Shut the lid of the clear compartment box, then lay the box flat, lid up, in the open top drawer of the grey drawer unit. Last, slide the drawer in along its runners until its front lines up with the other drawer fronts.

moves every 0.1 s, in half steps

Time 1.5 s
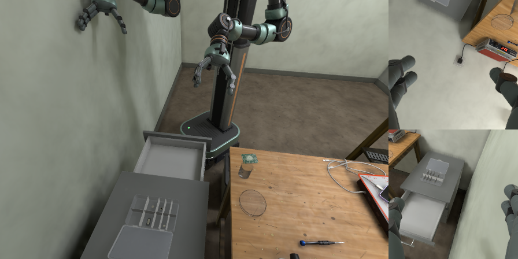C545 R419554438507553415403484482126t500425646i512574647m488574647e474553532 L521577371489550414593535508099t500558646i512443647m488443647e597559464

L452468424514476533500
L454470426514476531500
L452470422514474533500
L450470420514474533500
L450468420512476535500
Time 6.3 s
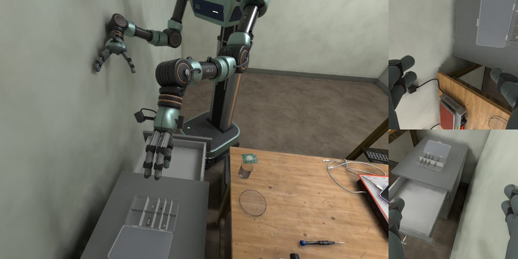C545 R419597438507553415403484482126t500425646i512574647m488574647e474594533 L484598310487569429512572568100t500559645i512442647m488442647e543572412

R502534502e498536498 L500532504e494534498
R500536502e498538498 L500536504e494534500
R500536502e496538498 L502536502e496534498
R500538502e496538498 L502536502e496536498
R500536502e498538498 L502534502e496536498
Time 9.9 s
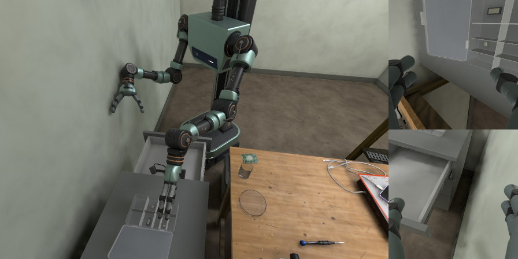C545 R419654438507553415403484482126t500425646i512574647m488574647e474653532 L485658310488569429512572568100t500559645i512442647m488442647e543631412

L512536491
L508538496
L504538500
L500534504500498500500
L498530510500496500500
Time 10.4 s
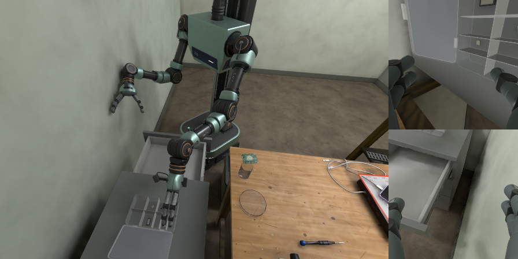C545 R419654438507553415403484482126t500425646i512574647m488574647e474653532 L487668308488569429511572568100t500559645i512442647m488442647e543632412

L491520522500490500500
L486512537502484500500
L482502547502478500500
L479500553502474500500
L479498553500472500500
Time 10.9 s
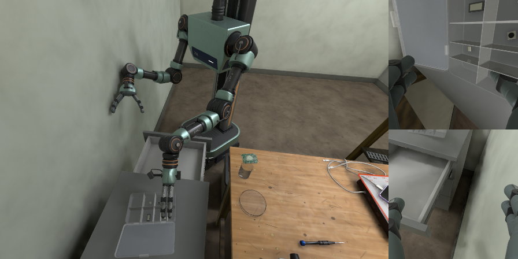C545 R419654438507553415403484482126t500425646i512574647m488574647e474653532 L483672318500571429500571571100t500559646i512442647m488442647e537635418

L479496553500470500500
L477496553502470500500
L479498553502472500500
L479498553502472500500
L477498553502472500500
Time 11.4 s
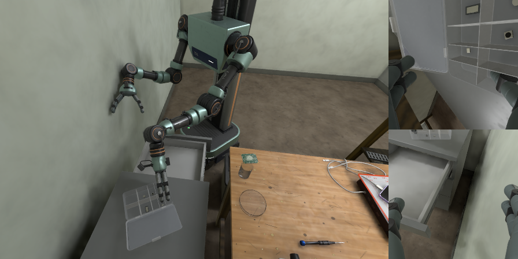C545 R419654438507553415403484482126t500425646i512574647m488574647e474653532 L477672331517571432482570569100t500559645i512442647m488442647e525632425

L474498551500474500500
L474498551502476500500
L476498549502478500500
L476498547500480500500
L482498539500484500500
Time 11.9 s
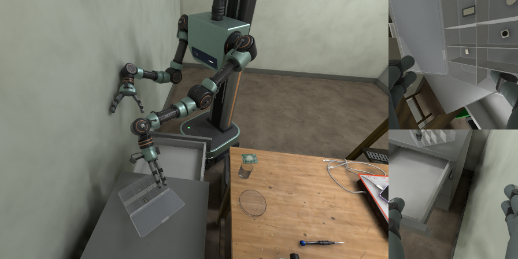C545 R419654438507553415403484482126t500425646i512574647m488574647e474653532 L470672346534572439466570563100t500559645i512442647m488442647e514624429

L487496527502488502500
L497496514
L500498506500498500500
hold
hold
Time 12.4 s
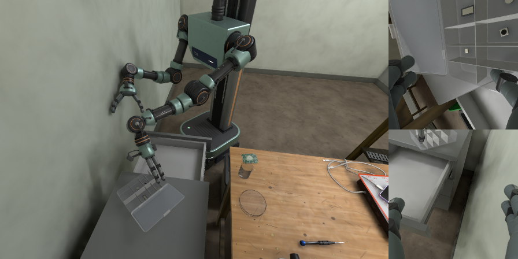C545 R419654438507552415403484482126t500425646i512574647m488574647e474653532 L468672349537572442462569561100t500559645i512442647m488442647e511619429

hold
hold
L506498502
hold
hold
hold
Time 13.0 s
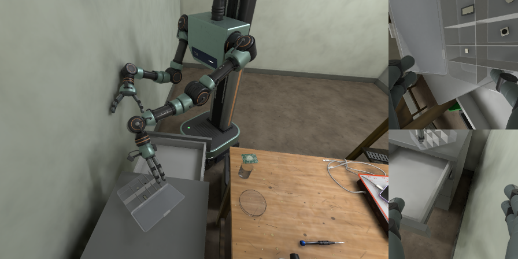C545 R419654438507552415403484482126t500425646i512574647m488574647e474653533 L468672349537572442462569561100t500559645i512442647m488442647e511620429

L504486500t500490500i500507500m500507500
L506476498t500486500i500511500m500511500
L510462496500502500500t500488500i500511500m500511500
L514454493500506498500i500511500m500511500
L520462493498514496500i500511500m500511500
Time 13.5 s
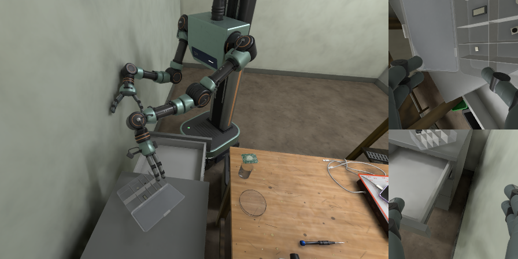C545 R419654438507552415403484482126t500425646i512574647m488574647e474653532 L469666348536572441463569562077t500546646i512452647m488452647e513623429

L526474493494522496500t500497500i500511500m500511500
L530488493490526494500t500495500i500512500m500512500
L530496493488528493500t500492500i500512500m500512500
L532500492486532491500t500489500i500506500m500506500
L534502492486532491500t500488500i500506500m500506500
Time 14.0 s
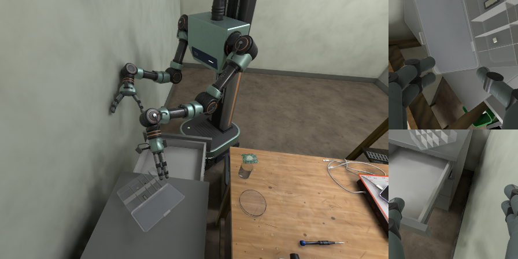C545 R419654438507552415403484482126t500425646i512574647m488574647e474653533 L477662345523565427484576563052t500538646i512469647m488469647e526640435

L532504492488532493500t500499500i500502500m500502500
L532508492488532493500t500493498i500510498m500510498
L530508493486530493500t500496500i500502500m500502500
L532508490486530493500t500492499i500505499m500505499
L530508491486530493500t500484496i500510497m500510497
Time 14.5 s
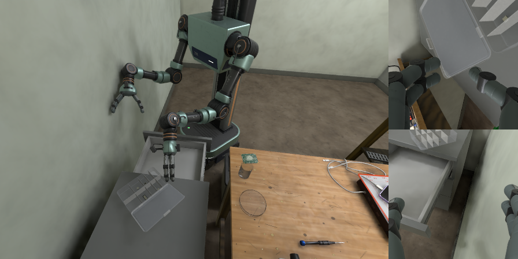C545 R419654438507552415403484482126t500425646i512574647m488574647e474653533 L485664342504554416507584554036t500529645i512475646m488475646e543652439

L532510490486532493500t500499500i500498500m500498500
L530508491486532493500t500503501
L529510489486532493500
L529510489486532493500
L529510489486530493500
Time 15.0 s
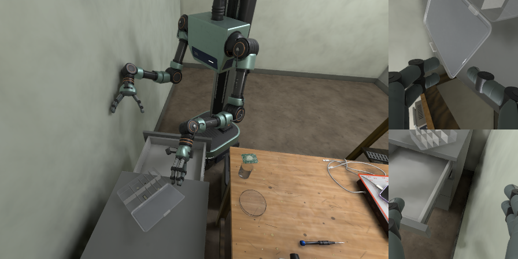C545 R419654438507552415403484482126t500425646i512574647m488574647e474653533 L492667339483544412526588539036t500527645i512474646m488474646e566657438

L529510489486530493500
L527510489486532493500
L527510487488530493500
L525510489488528493500
L520510491490522494500
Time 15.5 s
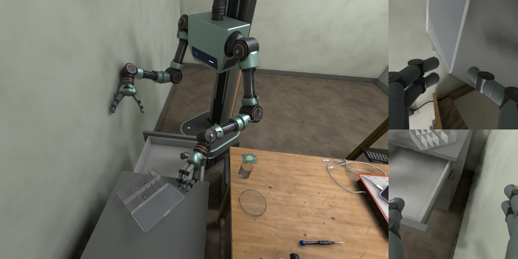C545 R419654438507553415403484482126t500425646i512574647m488574647e474653532 L499670336459534415542589515037t500527645i512474646m488474646e587652433

L514508495492516496500
L508502498
hold
L500498502500500500500
L500498502
Lt500497500i500504500m500504500
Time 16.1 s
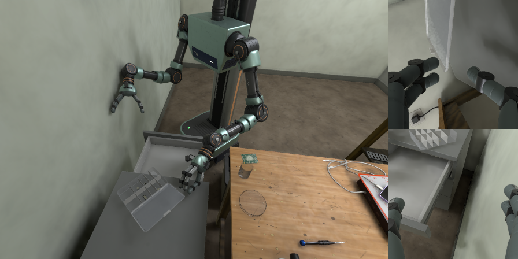C545 R419654438507553415403484482126t500425646i512574647m488574647e474653532 L501672335453532418545589509037t500527645i512474646m488474646e591650432

L496496496t500496500
L490496492t500496500i500505500m500505500
L481498487t500496500i500504500m500504500
L477498481t500496500i500504500m500504500
L475496479t500496500i500504500m500504500
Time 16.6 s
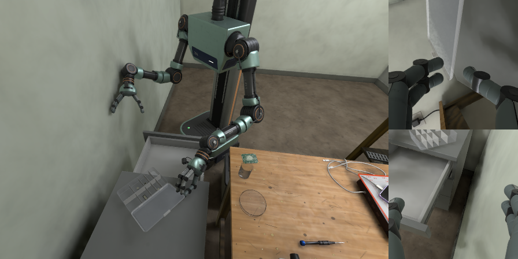C545 R419654438507553415403484482126t500425646i512574647m488574647e474653532 L496672330453532418545589509024t500521645i512480646m488480646e586651430

L477496481t500496500i500504500m500504500
L483498485t500496500i500504500m500504500
L490498490t500496500i500504500m500504500
Lt500496500i500504500m500504500
Lt500496500i500504500m500504500
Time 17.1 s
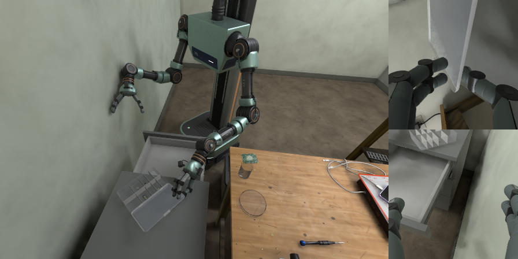C545 R419654438507553415403484482126t500425646i512574647m488574647e474653532 L493672327453532418545589509013t500515645i512486646m488486646e580652429

L500496502t500496500i500504500m500504500
Lt500496500i500505500m500505500
Lt500496500i500505500m500505500
Lt500496500i500505500m500505500
Lt500499500i500501500m500501500
Lt500495498i500504498m500503498
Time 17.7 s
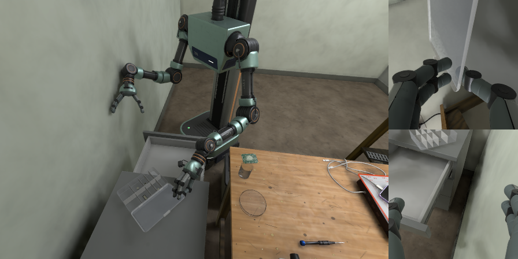C545 R419654438507553415403484482126t500425646i512574647m488574647e474653532 L493672327453532418544589509005t500512646i512490647m488490647e579652429

L498496502t500490495i500507496m500507496
Lt500487494i500509496m500509496
hold
Li500509497
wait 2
L500492506492498496500i500509496
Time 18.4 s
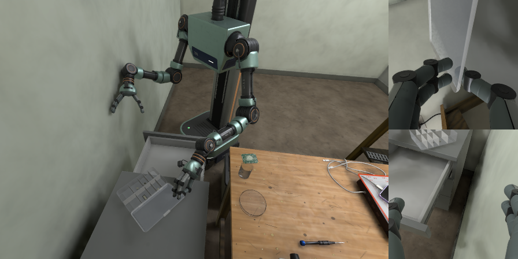C545 R419654438507553415403484482126t500425646i512574647m488574647e474653532 L493672327453532418544589509002t500510645i512491646m488491646e579652429

L500486510484496491500
L499478518473494483500
L499474522465492478500
L497472526461492474500
L493472526461492472500
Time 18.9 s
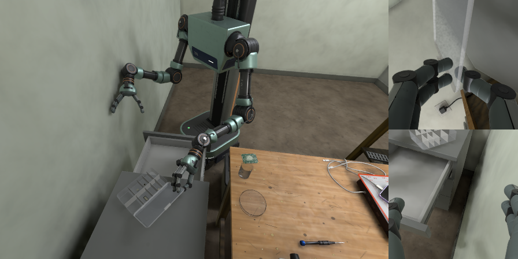C545 R419654438507553415403484482126t500425646i512574647m488574647e474653532 L492666332462516409559580489002t500510645i512491646m488492646e576656436

L491472528461494470500
L487474529460496468500
L485476529462496466500
L483478527464496464500
L479480527466496462500
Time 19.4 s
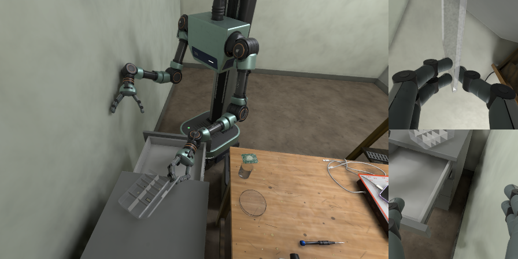C545 R419654438507553415403484482126t500425646i512574647m488574647e474653532 L489660338467496406579554470001t500509645i512491646m488492646e569659445

L477484525470498461500
L477486523472498459500
L475488521476496457500
L471492521478494457500
L469496520480492455500
